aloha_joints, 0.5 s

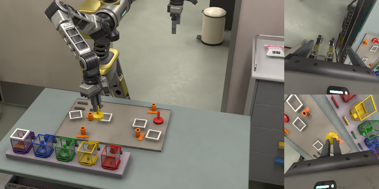R joints 30 133 -67 94 -50 60 -17, 178 -640 180, 10 -3 -99, -40 -92 -1, 11. L joints 121 3 -95 78 -59 94 -106, 400 -53 307, 0 0 -100, 0 -100 0, 110. Torso joints 458. Base. Camera 676 -1867 1123, -20 80 -56, 97 24 0
[2.115, 0.055, -1.652, 1.357, -1.030, 1.641, -1.843, 1.00, 0.531, 2.316, -1.165, 1.639, -0.866, 1.041, -0.290, 0.10, 0.458, 0.000, 0.000, 0.000]

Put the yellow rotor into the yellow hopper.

[2.115, 0.055, -1.652, 1.356, -1.030, 1.641, -1.843, 1.00, 0.227, 2.016, -0.986, 0.944, -0.774, 1.215, 0.107, 0.08, 0.458, 0.000, 0.000, 0.000]
